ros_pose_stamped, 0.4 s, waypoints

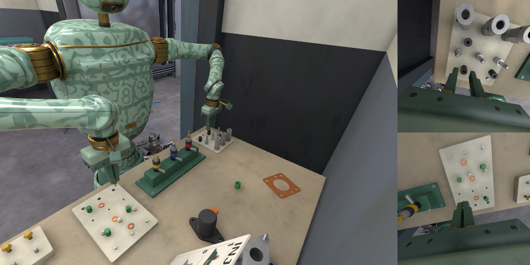R 412 -230 123, 0 -1 -100, 0 -100 1, 3. L 369 314 54, 1 1 -100, 1 -100 -1, 27. Base. Camera 843 -406 543, -52 68 -52, 77 63 6
right_pose: {position: {x: 0.4115, y: -0.2302, z: 0.1231}, orientation: {x: 1.000, y: -0.002, z: -0.001, w: 0.003}}
right_gripper: {position: 0.0030}
left_pose: {position: {x: 0.3686, y: 0.3143, z: 0.0544}, orientation: {x: -1.000, y: -0.004, z: -0.003, w: 0.003}}
left_gripper: {position: 0.0266}
base: {forward: 0.0000, left: 0.0000, turn_left: 0.000}

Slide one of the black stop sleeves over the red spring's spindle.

right_pose: {position: {x: 0.4156, y: -0.1412, z: 0.1616}, orientation: {x: 1.000, y: 0.000, z: 0.000, w: 0.000}}
right_gripper: {position: 0.0000}
left_pose: {position: {x: 0.3685, y: 0.3143, z: 0.0544}, orientation: {x: -1.000, y: -0.001, z: 0.000, w: 0.000}}
base: {forward: 0.0000, left: 0.0001, turn_left: 0.000}
